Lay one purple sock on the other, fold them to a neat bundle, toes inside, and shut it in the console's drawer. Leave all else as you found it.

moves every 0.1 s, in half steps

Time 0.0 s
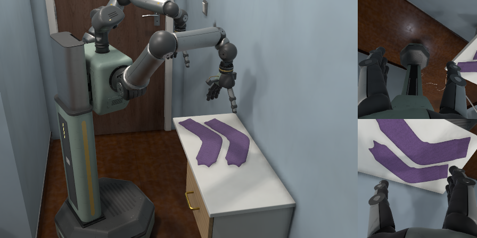C530 R553700635500600500443500582126t500425645i523574647m500574647r477574647e487622598 L505696749500600499557500418126t500576645i523426647m500426647r477426647e430618771

R498498501 L496498502
R498496501 L497496499
R496488500e503492501 L497490499e504492498
R496480500e503482501 L496480500e502482499
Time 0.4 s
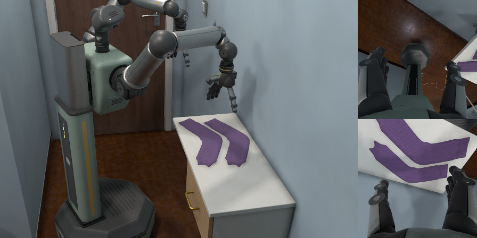C530 R553698635500600500443500582126t500425645i523574647m500574647r477574647e487621598 L505695749499600500557500418126t500576645i523426647m500426647r477426647e430618771

R496470500e503472501 L496472502e503474501
R496464502e503464503 L496464502e504466498
R498456501e503458503 L498456501e503460497
R498448501e502454505 L497448499e502456495
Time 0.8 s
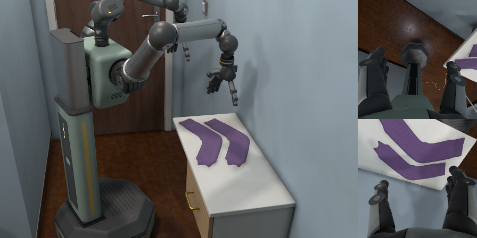C530 R553690635500600500443500582126t500425645i523574647m500574647r477574647e487614598 L505686749499600499557500418126t500576645i523426647m500426647r477426647e430610771

R496444500e501454506 L496446500e501456493
R496450500e502456504 L496450502e502458495
R496458502e503460503 L496460502e504460498
R498458501e503458503 L498460501e504460498
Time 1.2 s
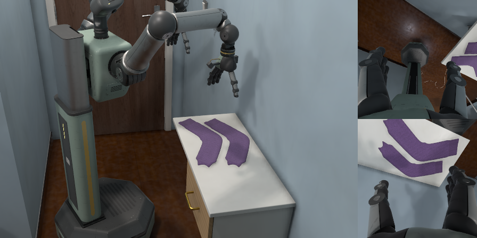C530 R553680635500600500443500582126t500425645i523574647m500574647r477574647e486604599 L505676749499600499557500418126t500576645i523426647m500426647r477426647e430601770

R498458501e503458503 L498458501e504460498
R497454499e503458503 L497456499e504458498
R496454500e503458503 L496454500e504458498
R496458502e503460501 L496458500e504460498
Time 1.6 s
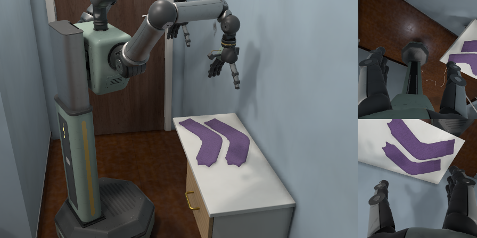C530 R553670635500600500443500582126t500425645i523574647m500574647r477574647e486595599 L505667749499600499557500418126t500576645i523426647m500426647r477426647e430591770

R496456502e503460503 L496458502e504460498
R498458501e503460503 L496458502e504460498
R497460499e504460500 L496460502e504462498
R496458500e503460503 L496458500e504460498
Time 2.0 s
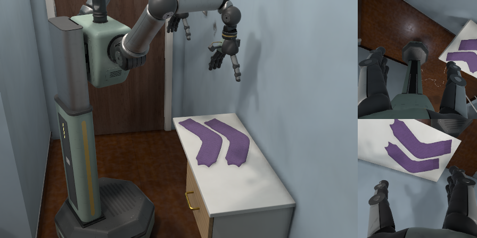C530 R553662635500600500443500582126t500425645i523574647m500574647r477574647e486586599 L505658749499600499557500418126t500576645i523426647m500426647r477426647e430582770

R496456500e503458503 L497458499e504460498
R496456502e503458503 L497456499e504460498
R496456502e503458503 L496458502e504460498
R496456502e503458503 L496458502e504460498
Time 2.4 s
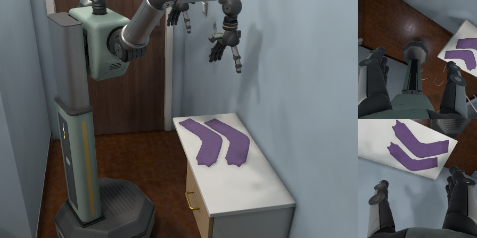C530 R553652635500600500443500582126t500425645i523574647m500574647r477574647e486577599 L505649749499600499557500418126t500576645i523426647m500426647r477426647e430573770

R497456499e503458503 L496458502e504460498
R497456499e503460503 L496456500e503460497
R496458500e505460502 L496458500e504460498
R496458502e503460503 L496458500e504460498
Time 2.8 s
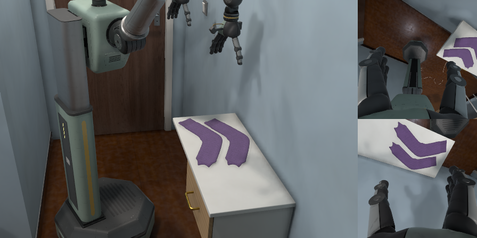C530 R553643635500600500443500582126t500425645i523574647m500574647r477574647e486568599 L505640749499600500557500418126t500576645i523426647m500426647r477426647e430564770

R496456502e503458503 L496458502e504460498
R496456502e503458503 L498458501e504460498
R496460500e504460500 L496460502e504462500
R496466500e506464499 L496466500e505464502
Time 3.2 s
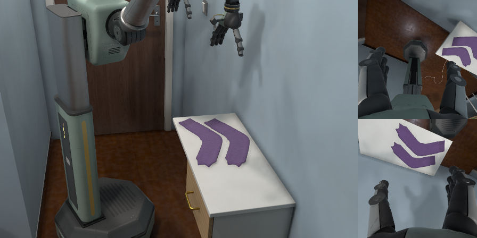C530 R553635635500600500443500582126t500425645i523574647m500574647r477574647e486559599 L505631749499600499557500418126t500576645i523426647m500426647r477426647e430555771

R496472500e507470497 L496474500e506470504
R496480502e506480499 L497482499e505480502
hold
hold
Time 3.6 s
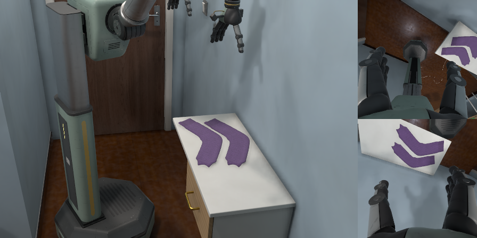C530 R553632635500600500443500582126t500425645i523574647m500574647r477574647e487554598 L505629749499600499557500418126t500576645i523426647m500426647r477426647e430551772

hold
hold
hold
B498495495
B495487486
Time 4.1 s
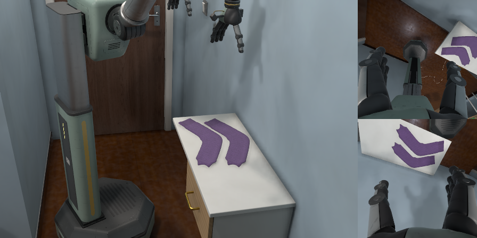C530 R553632635500600500443500582126t500425645i523574647m500574647r477574647e486554597 L505629749500600499556500417126t500576645i523426647m500426647r477426647e431551771

B492476474
L499496487 B488467464
B485458455
R500502487 B482452448
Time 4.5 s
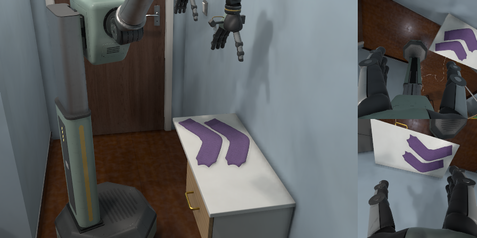C530 R551632606500600499452501588126t500425645i523574647m500574647r477574647e480555575 L515629724499600499548499412126t500576645i523426647m500426647r477426647e443551753

B480448443
B479446441
B479445439
B479446440
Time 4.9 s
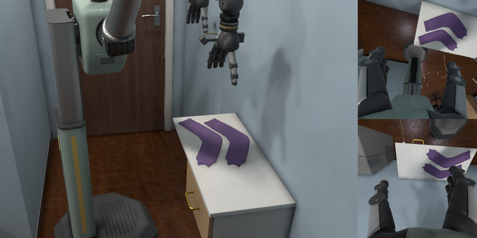C530 R540632555500600500468500595126t500425645i523574647m500574647r477574647e465555539 L525628678499600500532500405126t500576645i523426647m500426647r477426647e460551721

B480449443
B482454449
B485461457
B488468465
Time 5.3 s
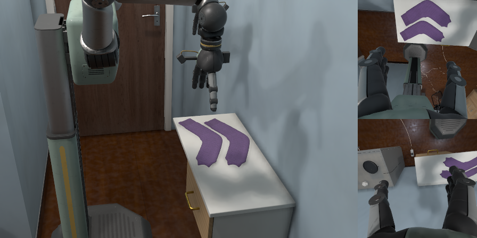C530 R523632514500600500483500599126t500425645i523574647m500574647r477574647e447554510 L527628638499600500516500401126t500576645i523426647m500426647r477426647e469551691

B492477476
B496488487
hold
hold
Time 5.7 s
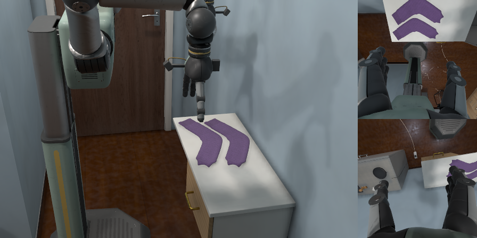C530 R516632502500600500488500599126t500425645i523574647m500574647r477574647e440554502 L527628626499600500512500401126t500576645i523426647m500426647r477426647e471551682

hold
hold
hold
hold
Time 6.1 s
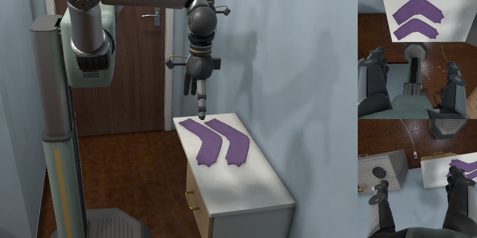C530 R517632504500600500488500599126t500425645i523574647m500574647r477574647e440554502 L527629628499600500512500401126t500576645i523426647m500426647r477426647e471551681

hold
hold
hold
hold
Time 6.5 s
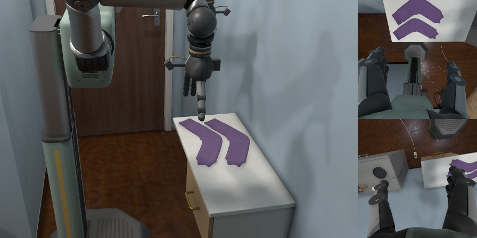C530 R516632503500600500488500599126t500425645i523574647m500574647r477574647e440554502 L527628626499600500512500401126t500576645i523426647m500426647r477426647e471551681

R494520511503508501500t500503500i500497500m500497500r500497500e502502499 L501522513499496498500t500496500i500504500m500504500r500504500
R490548522507516501500t500507500i500493500m500493500r500493500e500514485 L506550523501492497500t500493500i500507500m500507500r500507500
R486578537512524501500t500510500i500490500m500490500r500490500e500542456 L516580539500486500500t500490500i500510500m500510500r500510500
R484598547515532500500t500511500i500490500m500490500r500490500e499568436 L521600550500482500500t500489500i500510500m500510500r500510500
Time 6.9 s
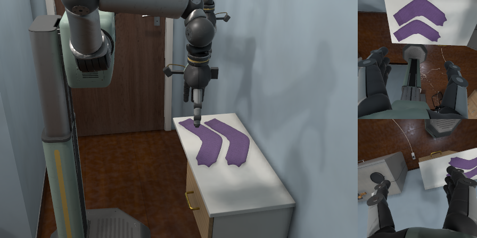C530 R515642508500600505499495600118t500431645i523567647m500567647r477567647e440558497 L529638631500600500518500402119t500569645i523433647m500433647r477433647e476555687

R484606551516536497500t500509500i500490500m500490500r500490500 L522610554500480500500t500490500i500511500m500511500r500511500
R483606554516536497500t500507500i500489500m500489500r500489500 L523612555500480500500t500492500i500511500m500511500r500511500
R480604553516536497500t500506500i500489500m500489500r500489500 L521608554499480498500t500494500i500511500m500511500r500511500
R480606553515536495500t500506499i500489499m500489499r500489499 L520610557499480498500t500494500i500511500m500511500r500511500
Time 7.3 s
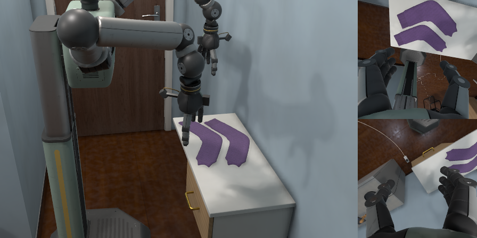C530 R512665519504599516525483595097t500440646i523554647m500554647r477554647e439577483 L535663643499600500532500405096t500559646i523446647m500446647r477446647e485568696

R479608556515536493500t500507499i500489499m500489499r500489499 L521612556499480498500t500494500i500511500m500511500r500511500
R481606555515534493500t500507499i500489500m500489500r500489500e499566474 L523610555500480500500t500493500i500511500m500511500r500511500
R480606553514534492500t500508499i500489500m500489500r500489500e501548484 L523610555500480500500t500492499i500511500m500511500r500511500
R480608553514536492500t500509499i500488500m500488500r500488500 L523612555501480497500t500491499i500512500m500512500r500512500
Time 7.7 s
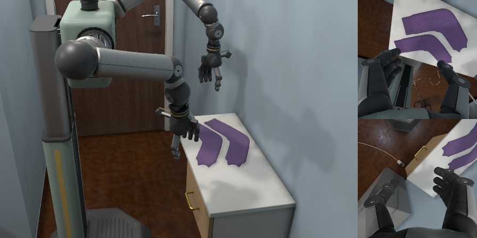C530 R509686529513596524545473585079t500446645i523543646m500543646r477543646e438592477 L540684653499600500545500410079t500554646i523457647m500457647r477457647e492582703

R481608555515536489500t500510500i500488500m500488500r500488500 L521612554501482497500t500490500i500512500m500512500r500512500e526584523
R480606553513536490500t500511500i500489500m500489500r500489500 L521610550499482498500t500490500i500512500m500512500r500512500e522592525
R479606551512536488500t500510500i500495500m500495500r500495500 L517612547499482498500t500490500i500512500m500512500r500512500e519602522
R482608552511536486500t500511500i500496500m500496500r500496500 L516614545500484500500t500490500i500506500m500506500r500506500e515594513
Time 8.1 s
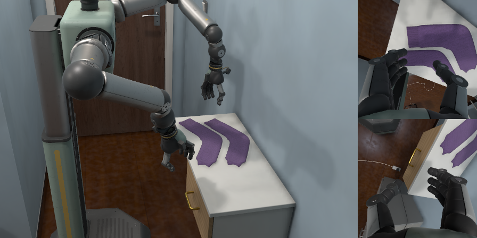C530 R506713542528592528566460564054t500458645i523530647m500530647r477530647e443606474 L545712665500600500558500419053t500543645i523472647m500472647r477472647e496602708

R487608548511536486500t500511500 L515602537500488500500t500489500i500506500m500506500r500506500e513578499
R490612544509536487500t500503500i500498500m500498500r500498500 L512590532501490497500t500488500
R498614538509534485500t500513498i500492499m500492499r500492499 L507562521501492497500t500488500e505552498
R502616534508534483500t500501500i500499500m500499500r500499500 L501538513t500497499i500503499m500503499r500503499
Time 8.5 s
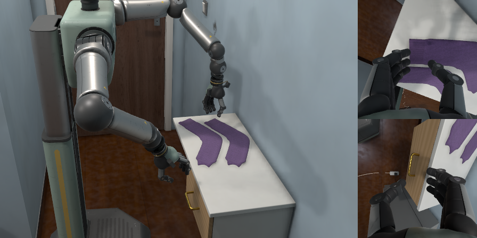C530 R505737552544586526575449541043t500466645i523527646m500527646r477527646e447630475 L548732672500600500564500424036t500531645i523477647m500477647r477477647e498616708

R510616526505534482500t500504500i500501500m500501500r500501500 L501514506t500487496i500508498m500508498r500508498
R515610519503532483500 L499502503t500497500i500501500m500501500r500501500
R518594511502526486500 Lt500496500i500499500m500499500r500499500e500514504
R519576507501520488500 Lt500495500i500501500m500501500r500501500
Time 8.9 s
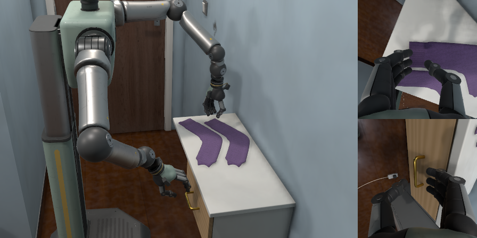C530 R507760556558580517577440521040t500470644i523527646m500527646r477527646e443659483 L549734672500600500565500424026t500525644i523481646m500481646r477481646e498619708

R515552504500514491500 Lt500499500i500498500m500498500r500498500
R508530503499508494500
R503512501 Lt500501501
hold
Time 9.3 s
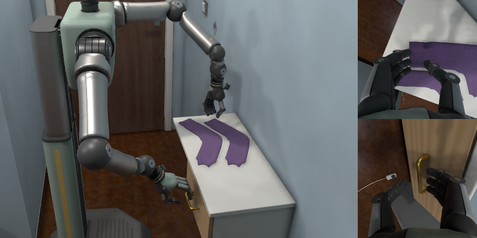C530 R510768556563577513575436516040t500470644i523528646m500528646r477528646e442668488 L549734672500600500565500424026t500523644i523479646m500479646r477479646e498620709

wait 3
L496498502
hold
R498496501 L496498502
L496498502
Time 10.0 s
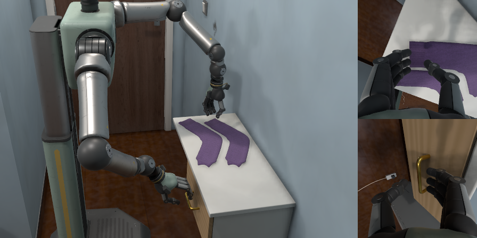C530 R510768556563577513575436516040t500470644i523528646m500528646r477528646e442668488 L549734672500600500565500424027t500523645i523479646m500479646r477479646e498620709

hold
hold
R509512505
R517526508
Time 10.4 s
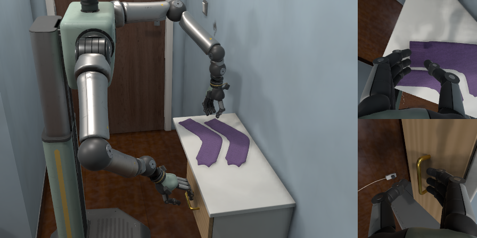C530 R511770557563577513575436516040t500470644i523528646m500528646r477528646e442669488 L548734672500600500565500424027t500523645i523479646m500479646r477479646e498619709

R516536506
R508540503
R501538502
R496528502
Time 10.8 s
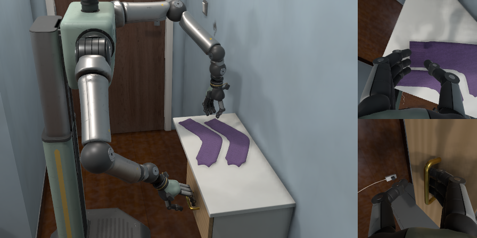C530 R513779557563577513575436516040t500470644i523528646m500528646r477528646e442674493 L548734672500600500565500424027t500523645i523479646m500479646r477479646e498619709

R490514498
R481504498
R466498493
R448498491
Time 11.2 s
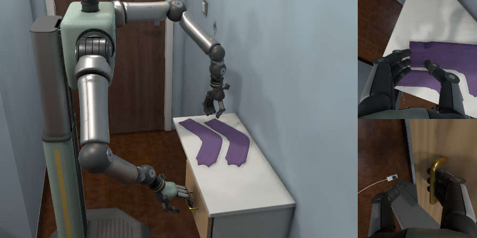C530 R509780556562577513575436516042t500470644i523529647m500529647r477530647e441675493 L549734672500600500565500424027t500523645i523479646m500479646r477479646e498619709

R423498487m500498500r500498500
R407498483i500498500
R401498481i500497500m500497500r500497500e468486488
R399498482r500496499e469488490
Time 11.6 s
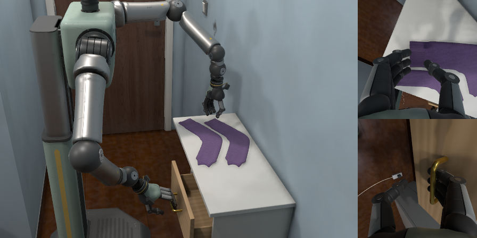C530 R492780553562577513576436516042t500470645i523530647m500530647r477530647e435672490 L548733672500600500565500424027t500523645i523479646m500479646r477479646e498619709

R399498480502502499500i500496499m500496499r500495499e465490492
R397500481m500496499e463492495
R399500480499500498500i500496499m500496499r500495499e463494497
R403500481m500496499
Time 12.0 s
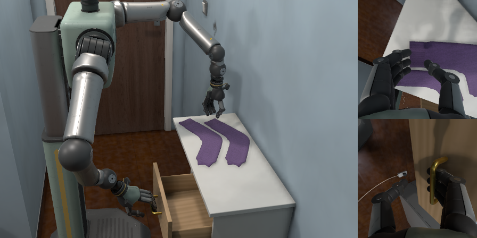C530 R472780549563577513575436515041t500470645i523528647m500529647r477529647e427670489 L548734672500600500565500424027t500523645i523479646m500479646r477479646e498619709

R416500484m500496499r500495499
R431500488m500496499
R450498492m500496499r500495499
R467500495
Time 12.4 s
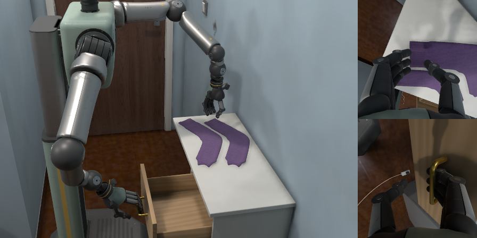C530 R461780546563577513575436516040t500470645i523528646m500528646r477528646e422669488 L548734672500600500565500424027t500523645i523479646m500479646r477479646e498619709

R481500498
hold
hold
Rm500497500
R493496499
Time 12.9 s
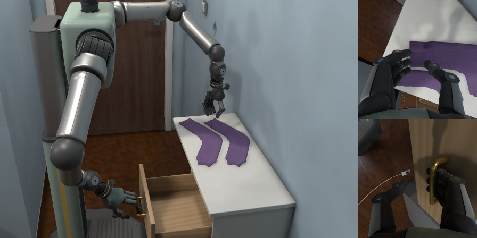C530 R460780546563577513575436516040t500470645i523527646m500528646r477528646e421669489 L548734672500600500565500424027t500523645i523479646m500479646r477479646e498620709

R501480502499500503500
R508456503498500505500
R510426502498498510500i500499500
R507404501497496517500i500501500m500501500r500499500
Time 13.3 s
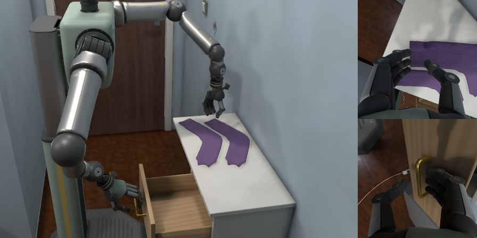C530 R461768546557581512579441517037t500470645i523526646m500525646r477524646e424663484 L548734672500600500565500424027t500523645i523479646m500479646r477479646e498620709

R504394500495494522500i500502500m500502500r500502500
R505394502495494522500m500503500r500503500
R523402507495490522500r500503500
R543414511494484520500
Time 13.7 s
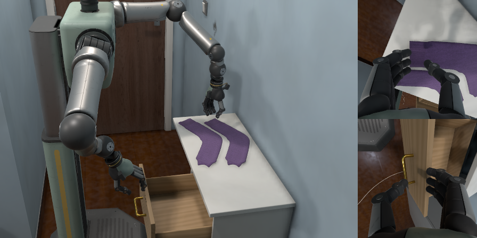C530 R464749547544589512586455523040t500470645i523527646m500527646r477526646e435642476 L548734672500600500565500424027t500523645i523479646m500479646r477479646e498620709

R552440513496480515500r500501500
R555464514497480512500
R556476512496482511500
R555478510496484511500
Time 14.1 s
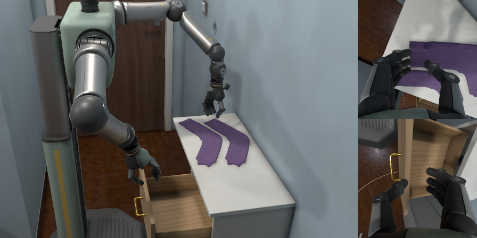C530 R477739550532594514586465538040t500470645i523528646m500528646r477527646e444627474 L548734672500600500565500424027t500523645i523479646m500479646r477479646e498620709

R556478512496482511500
R558478511493482510500
R562478511493480510500
R575474514492478512500
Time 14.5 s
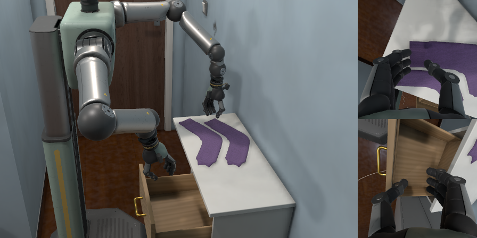C530 R491734553524596515581472551040t500470645i523528646m500528646r477527646e448634476 L548734672500600500565500424027t500523645i523479646m500479646r477479646e498619709

R583472517491476513500
R590472523489474514500e587592555
R592478533488472512500e604578569
R589486545491472509500e610546573
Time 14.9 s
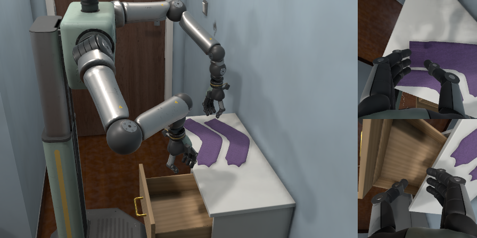C530 R511729558513598512572483567040t500470645i523528646m500528646r477527646e464651486 L549734672500600500565500424027t500523645i523479646m500479646r477479646e498619709

R582496555493474508500e614510571
R581502557492474506500e612490572
R583504561493474503500e604484578
R583502561493476503500e597474581
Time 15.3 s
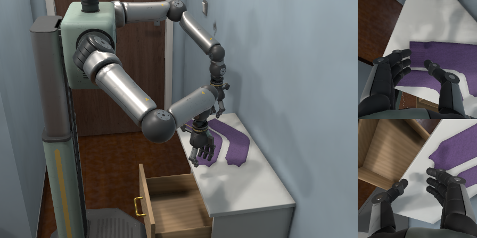C530 R529730571506599509559490580040t500470645i523528646m500528646r477527646e487651501 L549734672500600500565500424027t500523645i523479646m500479646r477479646e498619709

R583502561493476503500e592462585
R586504562495476502500e586454591
R584504563495476502500e578450598
R583502561495474502500e572444608
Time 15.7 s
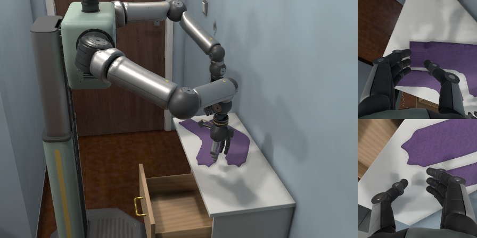C530 R548731584501600505543495590040t500470645i523528646m500528646r477527646e506642520 L549734672500600500565500424027t500523645i523479646m500479646r477479646e498619709

R581502557494476501500e559454614
R574502552494480501500e543472612
R560502545494482501500e528490604
R543502531496486500500e518492582
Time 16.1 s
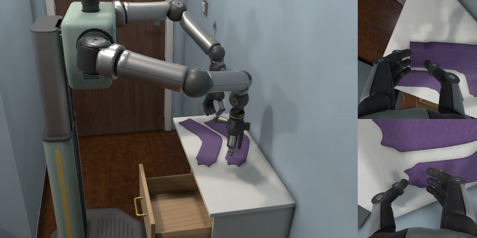C530 R563732595499600500529500596040t500470645i523528646m500528646r477527646e515634543 L549734673500600500565500424027t500523645i523479646m500479646r477479646e498619709

R524500518497492499500e508492551
R510498507e503496525
R501498502
hold
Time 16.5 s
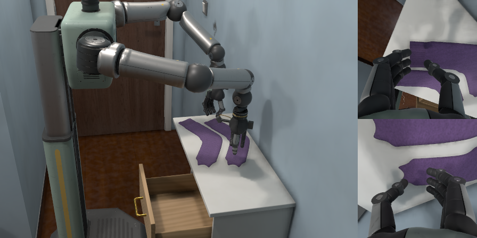C530 R566732596500600500527501596040t500470645i523528646m500528646r477527646e517633549 L548734672500600500565500424027t500523645i523479646m500479646r477479646e498619709

hold
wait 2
R495498498
hold
hold
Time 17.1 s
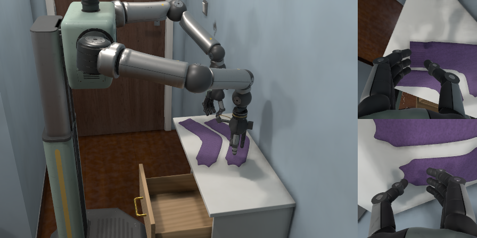C530 R565732596500600499527501596040t500470645i523528646m500528646r477527646e516633549 L548734673500600500565500424027t500523645i523479646m500479646r477479646e498619709

Rr500501500
R495506498t500503500i500497500m500497500r500498500 L498506501
R494520496t500504500i500496500m500496500r500496500 L500520500
R493530494i500496500m500496500 L499532498
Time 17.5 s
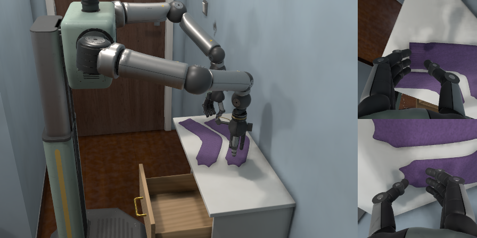C530 R565734596500600499527501596037t500472644i523526646m500526646r477526646e516634549 L549736673500600500565500424027t500523645i523479646m500479646r477479646e498621709

R493532494t500504500i500496500m500496500 L501534497
R495522494i500499500m500499500r500500501 L499526498
Rt500514496i500493498m500493498r500494499 L498514501
Rt500502500i500499500m500499500r500498500 L496508502
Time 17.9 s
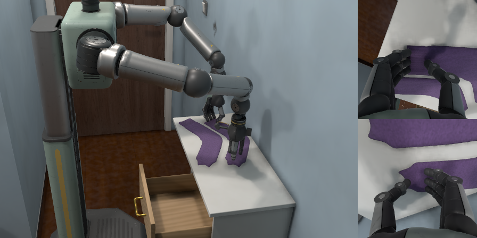C530 R565740594500600499527501596028t500477644i523522646m500523646r477524646e516637549 L549742672500600500565500424027t500523645i523479646m500479646r477479646e499625707

R496500502t500508498i500496499m500496499r500496499 L497504499
R498504501t500496502i500502501m500501501r500501501 L497504499
R497506499m500501501 L498506501
R497506499 L498506501
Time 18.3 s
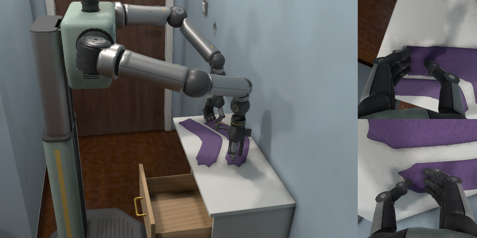C530 R564741594500600499527501596025t500479644i523521646m500521646r477522646e516638549 L549743672500600500565500424027t500523645i523479646m500479646r477479646e499626706

R498506501 Lr500499501
R498506501 Li500499501m500499501
R498506501 Lt500501500
R498506501
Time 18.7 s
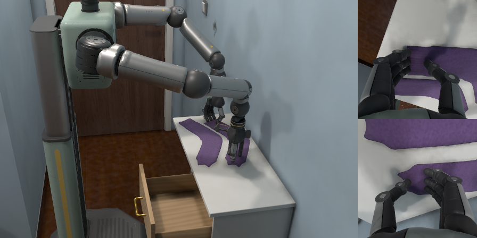C530 R564742594500600499527501596027t500477645i523522646m500522647r477522647e516639550 L549743672500600500565500424027t500523645i523478647m500478646r477478646e499626706

R498504501
R498502501
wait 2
Li500499500
R497500499
R497504499
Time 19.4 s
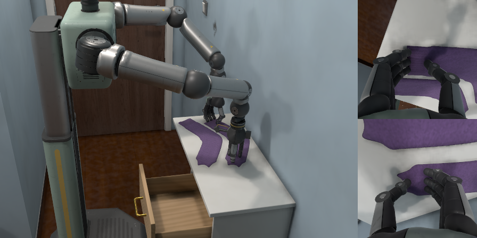C530 R564743595500600500527500596027t500477645i523522646m500522647r477522647e515639550 L549743672500600500565500424027t500523645i523479646m500479647r477478647e499626706

Lm500498500
R497504499 Li500498501r500499501
R497506499 Lm500498501
hold
Rt500499500
Ri500500501m500501501 Lr500498500
hold
Ri500501501
Rm500502501 Lt500502501
Lr500499501
Rt500501500i500499500m500499500r500499500 Lt500499500i500501500m500501500r500500501
R498506501t500505500i500495500m500495500r500496500 L499506498t500495500i500505500m500505500r500504500
